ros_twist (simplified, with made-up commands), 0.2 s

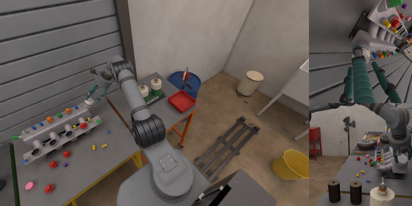R 766 69 1026, 22 64 -74, -94 33 0, 64. Base. Camera 2 121 1710, 52 -40 -76, -61 -79 0

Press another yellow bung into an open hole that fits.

twist: {linear: {x: -0.154, y: -0.040, z: 0.066}, angular: {x: -0.38, y: -0.13, z: 0.32}}
gripper: {position: 0.064}
cmd_vel: {linear: {x: 0.000, y: 0.000}, angular: {z: 0.00}}
